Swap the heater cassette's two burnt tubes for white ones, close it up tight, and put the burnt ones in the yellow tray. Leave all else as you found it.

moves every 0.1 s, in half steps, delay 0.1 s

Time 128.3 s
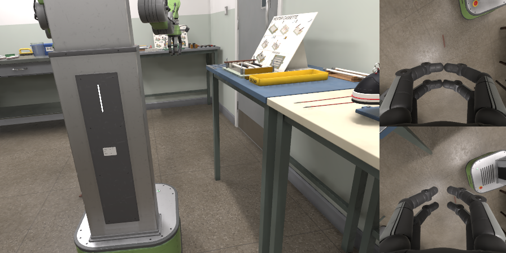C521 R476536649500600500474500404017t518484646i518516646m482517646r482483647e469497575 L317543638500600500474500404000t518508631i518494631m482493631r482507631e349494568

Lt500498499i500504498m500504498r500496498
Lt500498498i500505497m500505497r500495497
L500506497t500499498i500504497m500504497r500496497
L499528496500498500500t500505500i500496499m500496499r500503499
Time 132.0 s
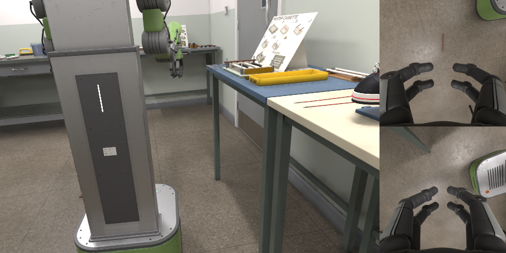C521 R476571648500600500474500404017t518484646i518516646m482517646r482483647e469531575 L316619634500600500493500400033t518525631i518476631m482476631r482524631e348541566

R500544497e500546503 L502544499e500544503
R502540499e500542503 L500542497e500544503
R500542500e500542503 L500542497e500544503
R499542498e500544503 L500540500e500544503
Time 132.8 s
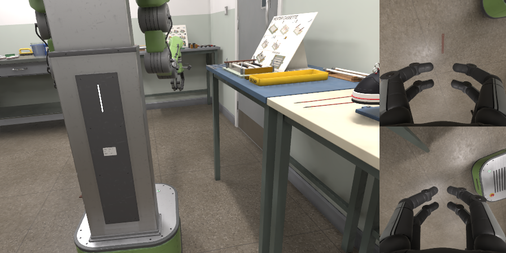C521 R476590648500600500474500404017t518484646i518516646m482517646r482483647e469551575 L316638634500600500493500400033t518525631i518476631m482476631r482524631e348560566

R500542497e498542501 L500540500e500544503
R499544498e500544503 L502542499e500544503
R500544500e500544503 L502542499e500542503
R502540499e500542503 L500542497e500542503
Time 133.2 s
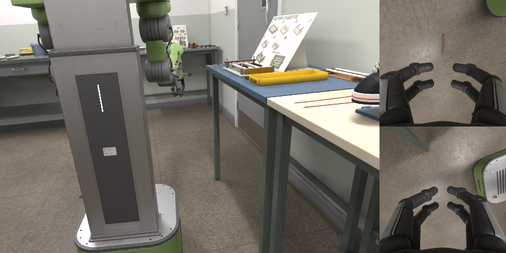C521 R476600648500600500474500404017t518484646i518516646m482517646r482483647e469560575 L316648634500600500493500400033t518525631i518476631m482476631r482524631e348570566

R500540497e501542502 L500540500e500542503
R500542497e500544500 L500542500e500542503
R500542500e500544503 L502542499e500542503
R500542500e500542503 L500540497e500542503
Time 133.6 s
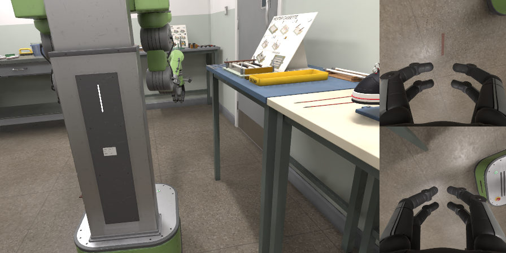C521 R476609648500600500474500404017t518484646i518516646m482517646r482483647e469569575 L316657634500600500493500400033t518525631i518476631m482476631r482524631e348579566

R500540497e501540502 L499538498e500542503
R500538497e500540500 L500538500e500542503
R502540499e500542503 L502540499e500542503
R500540500e500542503 L502540499e500542503
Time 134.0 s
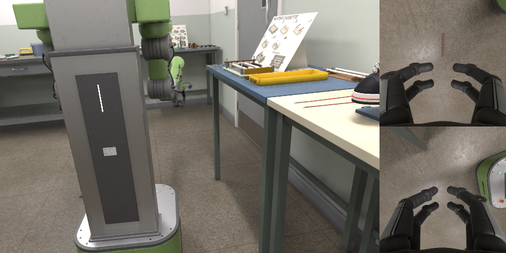C521 R476618648500600500474500404017t518484646i518516646m482517646r482483647e469578575 L316666634500600500493500400033t518525631i518476631m482476631r482524631e348588566

R500540500e500542503 L499542498e500542503
R500540497e501542502 L499540498e500542503
R500540497e500542500 L502540499e500540503
R502538499e501540502 L502538499e500540503
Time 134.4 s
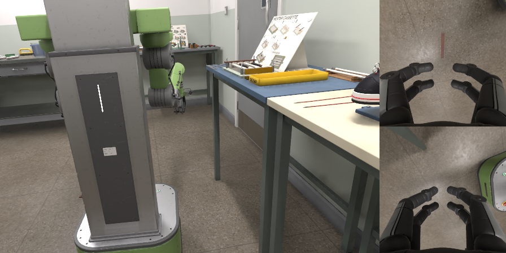C521 R476627648500600500474500404017t518484646i518516646m482517646r482483647e469587575 L316675634500600500493500400033t518525631i518476631m482476631r482524631e348597566

R500536500e500538503 L500536500e500540503
R499532498e500536503 L500530500e500538503
R499526498e500532503 L502524499e500536500
R502518499e500522503 L500518497e500526500
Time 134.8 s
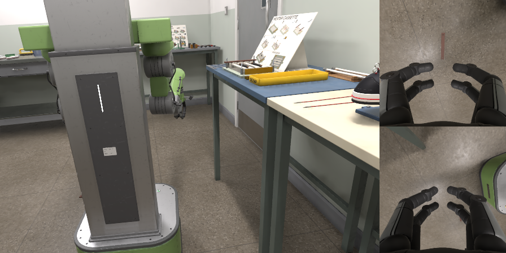C521 R476634648500600500474500404017t518484646i518516646m482517646r482483647e469595575 L316682634500600500493500400033t518525631i518476631m482476631r482524631e349605566

R502512499e501514502 L499514498e500514503
Le498506504
hold
hold
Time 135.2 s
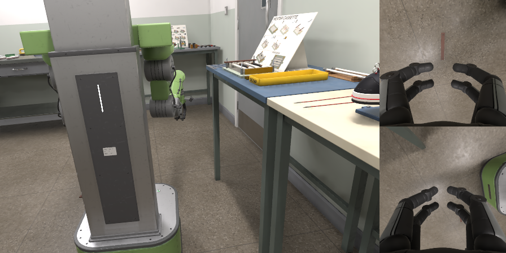C521 R476636648500600500474500404017t518484646i518516646m482517646r482483647e469597575 L316684634500600500493500400033t518525631i518476631m482476631r482524631e348607566

R500502497
R500504497 L502502499
R500510500e501510502 L502510499e500508503
R500518500e500518503 L502518499e500518503
R500526500e501528502 L500526500e500528503
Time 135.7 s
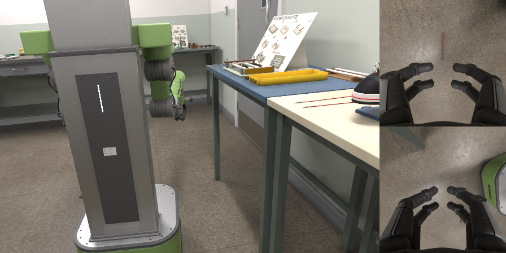C521 R476638648500600500474500404017t518484646i518516646m482517646r482483647e469599575 L316685634500600500493500400033t518525631i518476631m482476631r482524631e348609566

R500534497e500534500 L500534500e500532503
R500542497e500540500 L499542498e498534504
R500542500e500540500 L502542499e500536503
R500540500e500540503 L502540499e500538503
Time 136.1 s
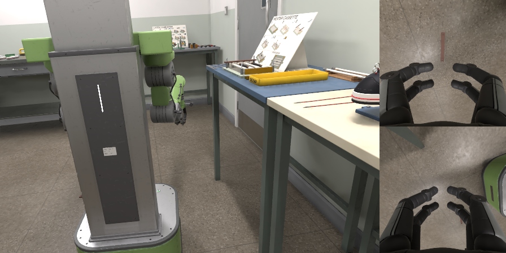C521 R476646648500600500473500404017t518484646i518516646m482517646r482483647e469607575 L316694634500600500493500400033t518525631i518476631m482476631r482524631e348617566

R502538499e501538502 L500536500e500538503
R502538499e500538500 L500536500e500538503
R499536498e501538502 L500534500e500538503
R499536498e498540501 L500536500e500538503
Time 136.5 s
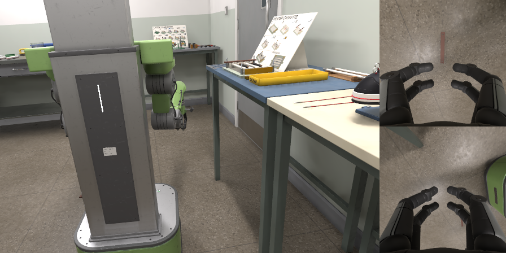C521 R476654648500600500474500404017t518484646i518516646m482517646r482483647e469615575 L316702634500600500493500400033t518525631i518476631m482476631r482524631e348625566

R500536500e501538502 L500536500e500538503
R502536499e501538502 L500536497e500538503
R502536499e500538500 L500536497e500538503
R502536499e500538500 L500536500e500538503
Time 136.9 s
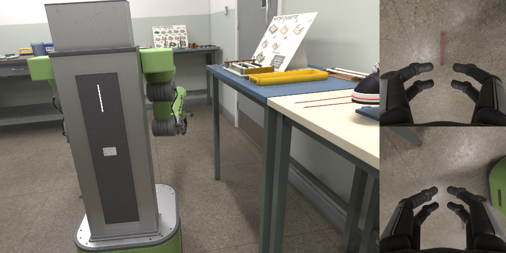C521 R476662648500600500473500404017t518484646i518516646m482517646r482483647e469624575 L316710634500600500493500400033t518525631i518476631m482476631r482524631e348633566

R499536498e498538501 L500536500e500538503
R499538498e500538500 L500536500e500538503
R500538500e500538500 L500538500e500538503
R500538500e501538502 L500538500e500538503
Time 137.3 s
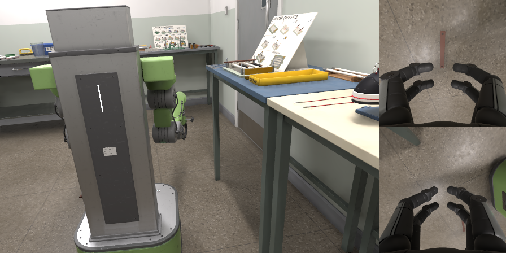C521 R476671648500600500474500404017t518484646i518516646m482517646r482483647e469632575 L316718634500600500493500400033t518525631i518476631m482476631r482524631e348641566

R500536500e501540502 L502536499e501538502
R502536499e501538502 L500534500e501538502
R502536499e500538500 L500536500e500538503
R499536498e500538500 L499536498e500538503
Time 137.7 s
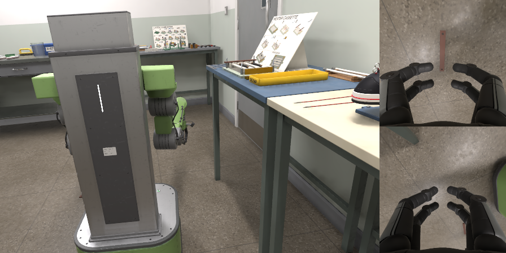C521 R476679648500600500474500404017t518484646i518516646m482517646r482483647e469640575 L316727634500600500493500400033t518525631i518476631m482476631r482524631e348650566

R499534498e498538501 L502534499e501538502
R500536500e500538500 L502536499e500536503
R502536499e501536502 L500536500e500536503
R502536499e500536500 L499536498e500536503
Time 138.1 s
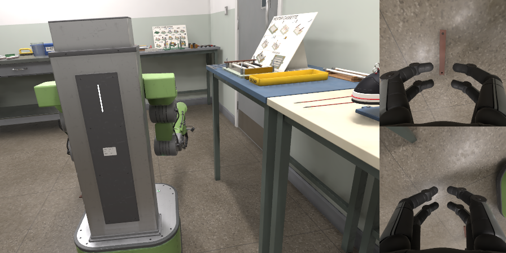C521 R476687648500600500474500404017t518484646i518516646m482517646r482483647e469648575 L316735634500600500493500400033t518525631i518476631m482476631r482524631e348658566

R500534500e500536500 L500532500e500536503
R500534500e500536503 L500534500e500536503
R499534498e500536500 L500534500e500536503
R499534498e500536500 L500532500e501536502
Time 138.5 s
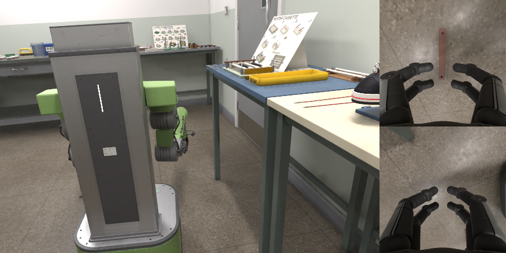C521 R476695648500600500474500404017t518484646i518516646m482517646r482483647e469656575 L316742634500600500493500400033t518525631i518476631m482476631r482524631e348665566

R500534500e500536500 L500532500e501536502
R502534499e501536502 L502534499e501536502
R502530499e501534502 L502532499e500534500
R500524500e500528503 L500524500e500532500
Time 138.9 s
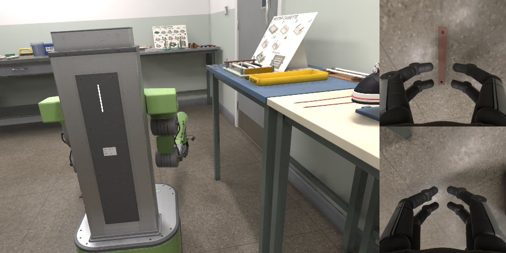C521 R476702648500600500474500404017t518484646i518516646m482517646r482483647e469663575 L316750634500600500493500400033t518525631i518476631m482476631r482524631e348673566

R500514500e500518503 L500512500e500524500
L499504498
hold
hold
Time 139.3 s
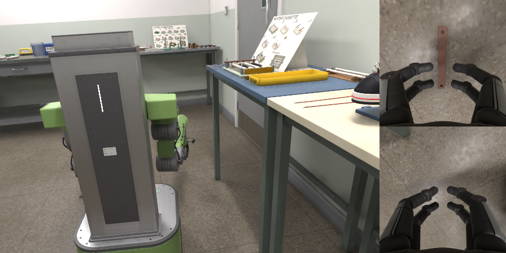C521 R476705648500600500474500404017t518484646i518516646m482517646r482483647e469665575 L316752634500600501493501400033t518525631i518476631m482476631r482524631e348676566

hold
hold
L500520503
L501540504498500501500
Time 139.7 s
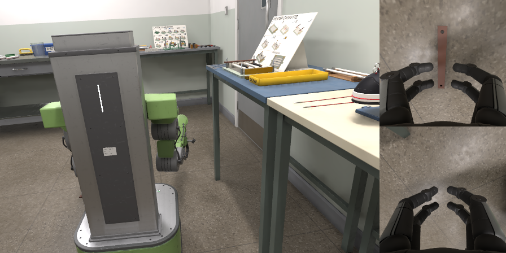C521 R476705648500600500474500404017t518484646i518516646m482517646r482483647e469665575 L316754634500600500493500400033t518525631i518476631m482476631r482524631e348676566

L501550504
L500548503
L500540500501502502500
L500530500
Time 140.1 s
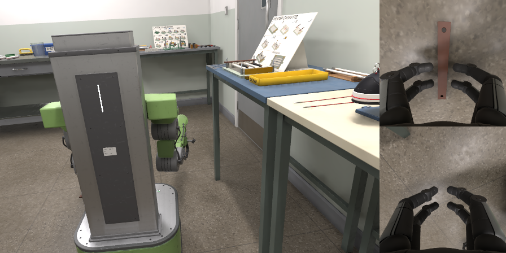C521 R476705648500600500474500404017t518484646i518516646m482517646r482483647e469666575 L316764635500600499492499400033t518525631i518476631m482476631r482524631e347676570

L500518500
L500508500
hold
L500500500
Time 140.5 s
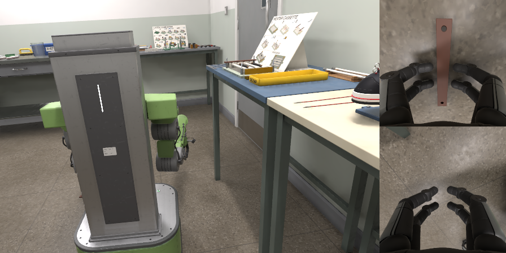C521 R476705648500600500474500404017t518484646i518516646m482517646r482483647e469666575 L316767635499600500492500400033t518525631i518476630m482476631r482524631e347676570

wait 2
Lt500494500i500505500m500505500r500495500
hold
Li500505500m500505500r500495500
L500502500t500498500i500505500m500505500r500495500
Lt500498500i500505500m500505500r500495500
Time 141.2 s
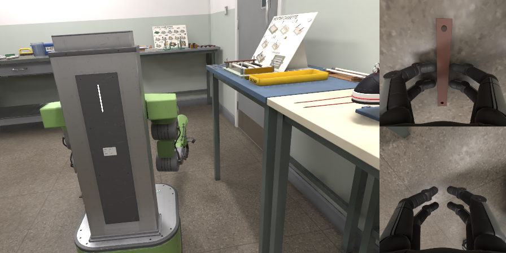C521 R476705648500600500474500404017t518484646i518516646m482517646r482483647e469666575 L316767635500600500492500400023t518519631i518480630m482481631r482520631e346676571

L502500499i500505500m500505500r500495500
L502500499t500497500i500500501m500501500r500500499
Lt500500499i500502499m500502499r500497499
Lt500498498i500505497m500505497r500494497
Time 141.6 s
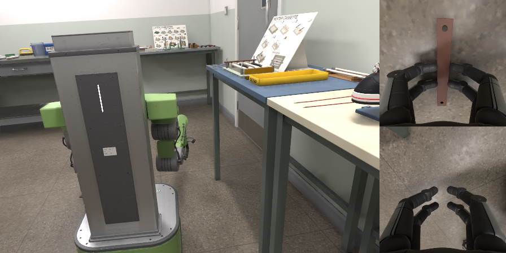C521 R476705648500600500474500404017t518484646i518516646m482517646r482483647e469666575 L316767635499600500492500400019t518518631i518483631m482483631r482518631e347676570

L502502499t500497497i500508495m500509495r500491495
Lt500496498i500508496r500491496
L500502500i500507497
Lm500508497
hold
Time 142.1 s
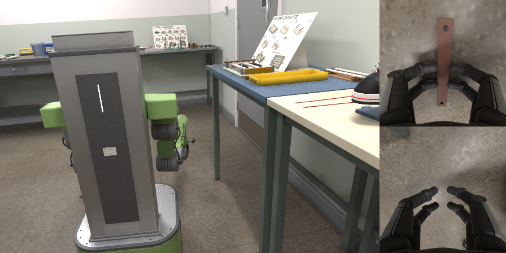C521 R476705648500600500474500404017t518484646i518516646m482517646r482483647e469666575 L316767635499600500492500400017t518518630i518484629m482484630r482517630e347676571

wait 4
L500496500
L500490500
L500486500
L500482500
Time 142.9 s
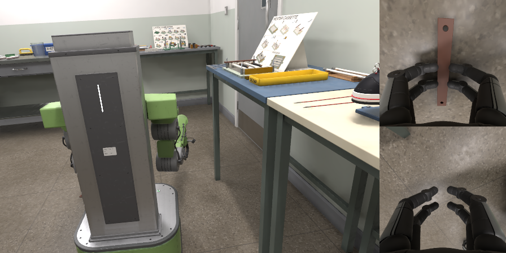C521 R476705648500600500474500404017t518484646i518516646m482517646r482483647e469666575 L316766635499600500492500400017t518518630i518485630m482484630r482517630e347676570

L500478500
L500476500
L500476497
L500478500
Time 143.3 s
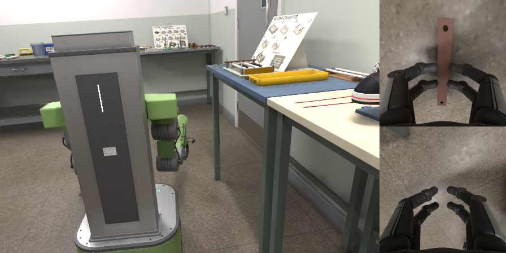C521 R476705648500600500474500404017t518484646i518516646m482517646r482483647e469666575 L316761635499600500492500400017t518518630i518485630m482484630r482517630e348676568

L498486501
L500494500
hold
hold
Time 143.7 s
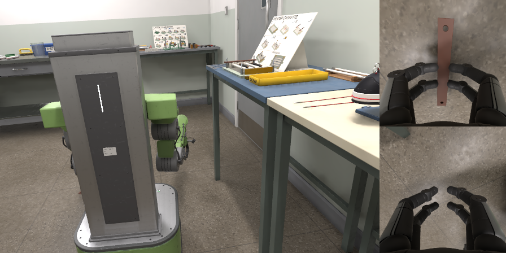C521 R476705648500600500474500404017t518484646i518516646m482517646r482483647e469666575 L316760635499600500492500400017t518518630i518485630m482484630r482517630e348676568

L500482500
L500464500
L500442500500502500500
L502426499499506498500
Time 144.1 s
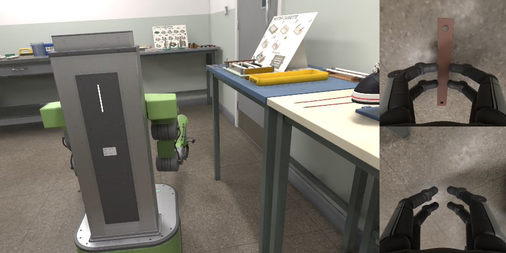C521 R476705648500600500474500404017t518484646i518516646m482517646r482483647e469666575 L316753635499600500492500400017t518518630i518485630m482484630r482517630e348675567

L501410502499510498500
L501406504499512498500
L502404506499514498500
L505404506499514498500
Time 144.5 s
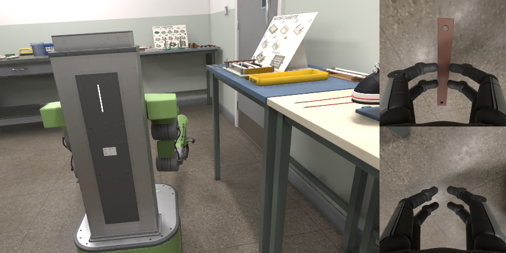C521 R476705648500600500474500404017t518484646i518516646m482517646r482483647e469666575 L316733636500600500483500401017t518518630i518485630m482484630r482517630e349671566

L505406506499512498500
L503412508499512498500
L504428505
L502448503499506498500
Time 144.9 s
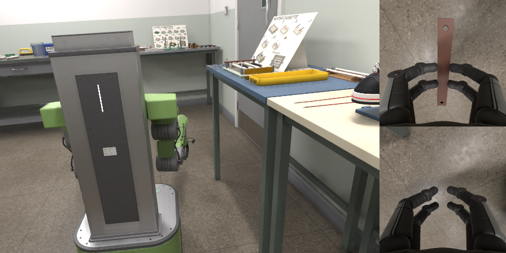C521 R476705648500600500474500404017t518484646i518516646m482517646r482483647e469666575 L317715637500600500475500403017t518518630i518485630m482484630r482517630e348664568

L501472502
hold
hold
hold
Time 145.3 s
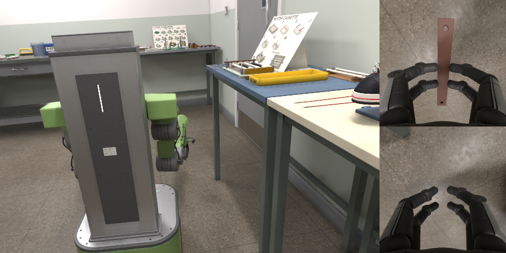C521 R476705648500600500474500404017t518484646i518516646m482517646r482483647e469666575 L317712638501600500474500404017t518518630i518485630m482484630r482517630e348662569

R500496500 L500496500
R500490500e500492500 L500490500e501498502
R500482500e500484500 L500482500e500490500
R500474497e500476500 L500474500e500478500
R500466500e500468500 L500466500e500470500
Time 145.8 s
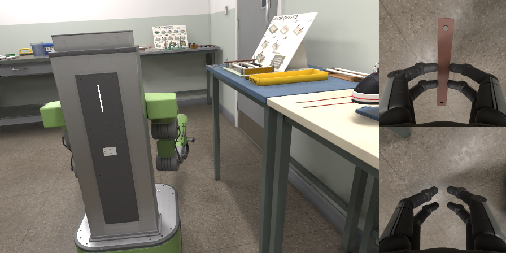C521 R476702648500600500474500404017t518484646i518516646m482517646r482483647e469662575 L317709638501600500474500404017t518518630i518485630m482484630r482517630e348660569

R500458500e500462503 L499458498e500464500
R500454500e500460503 L500454497e500460500
R500456500e501460502 L502456499e500458500
R500458500e500458500 L500456500e501458502
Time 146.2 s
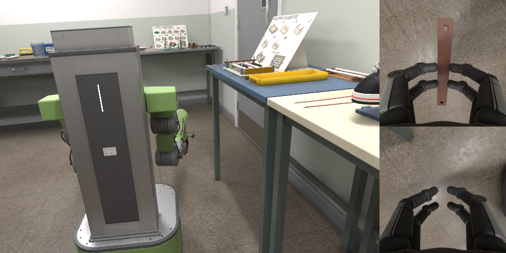C521 R476693648500600500473500404017t518484646i518516646m482517646r482483647e469654576 L317700637501600500474500404017t518518630i518485630m482484630r482517630e348651569

R502456499e500456500 L500456500e501458502
R500456497e500458500 L500456500e500458500
R499458498e500460500 L500458500e500458500
R500458500e500458503 L500456500e500458500
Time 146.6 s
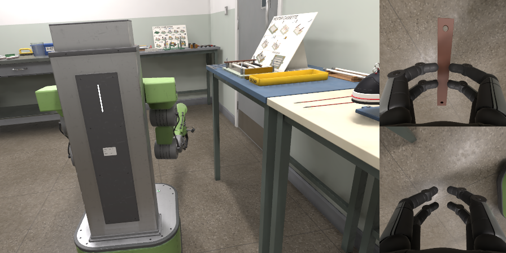C521 R476684648500600500474500404017t518484646i518516646m482517646r482483647e469644575 L317691638501600500474500404017t518518630i518485630m482484630r482517630e348642569

R500454500e500456503 L500454500e500458500
R502456499e501458502 L502456499i500506498m500508496r500491496e500458500
R502458499e500460500 L502458499e500458500
R500460500e500460500 L499458498e500460500
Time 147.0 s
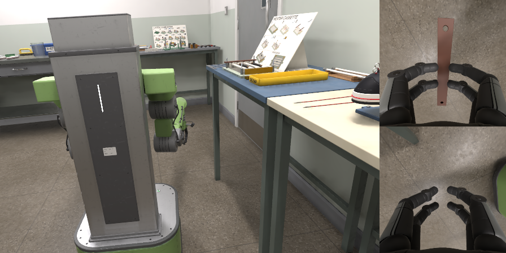C521 R476675648500600500474500404017t518484646i518516646m482517646r482483647e469635575 L317682638501600500474500404017t518518630i518485630m482484630r482517630e348633569

R500458500e498460501 L499458498e500460500
R499456498e500460500 L500456500e500460500
R499456498e500460500 L502456499e501460502
R500460500e500460500 L500458500e501460502
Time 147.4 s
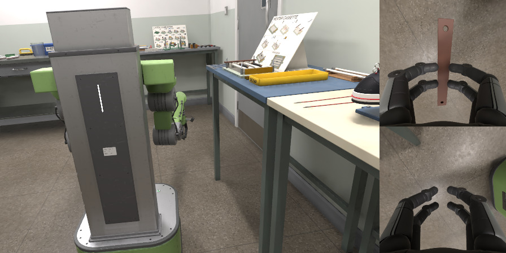C521 R476666648500600500474500404017t518484646i518516646m482517646r482483647e469626575 L317673638501600500474500404017t518517630i518485630m482484630r482517630e348624569

R502462499e501462502 L500462500e500460500
R502462499e500462500 L500462500e500462500
R502458499e500460500 L500458497e500462500
R499460498e500462503 L500458497e500460500
